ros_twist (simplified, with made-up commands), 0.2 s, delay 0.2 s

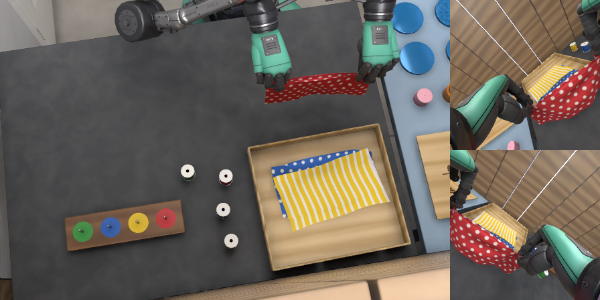R 500 -75 183, 32 0 -95, 95 -3 32, 0, tips 15 29 123, 21 45 124, 7 43 124, -10 43 56, -22 42 51. L 532 112 179, 31 -8 -95, -92 22 -32, 0, tips 15 -32 124, 24 -45 124, 6 -44 124, -10 -43 56, -22 -42 51. Base. Camera 879 -313 1327, -23 7 -97, 27 96 1

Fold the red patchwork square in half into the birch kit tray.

right_twist: {linear: {x: 0.223, y: -0.028, z: -0.013}, angular: {x: 0.02, y: -0.29, z: 0.03}}
right_gripper: {position: 0.000}
right_thumb: {thumb_x: 0.000, thumb_y: 0.000, thumb_z: 0.000}
right_index: {index_x: 0.000, index_y: 0.000, index_z: 0.000}
right_middle: {middle_x: 0.000, middle_y: 0.000, middle_z: 0.000}
right_ring: {ring_x: 0.000, ring_y: 0.000, ring_z: 0.000}
right_little: {little_x: 0.000, little_y: 0.000, little_z: 0.000}
left_twist: {linear: {x: 0.214, y: -0.026, z: -0.011}, angular: {x: -0.09, y: -0.25, z: 0.03}}
left_gripper: {position: 0.000}
left_thumb: {thumb_x: 0.000, thumb_y: 0.000, thumb_z: 0.000}
left_index: {index_x: 0.000, index_y: 0.000, index_z: 0.000}
left_middle: {middle_x: 0.000, middle_y: 0.000, middle_z: 0.000}
left_ring: {ring_x: 0.000, ring_y: 0.000, ring_z: 0.000}
left_little: {little_x: 0.000, little_y: 0.000, little_z: 0.000}
cmd_vel: {linear: {x: 0.000, y: 0.000}, angular: {z: 0.00}}
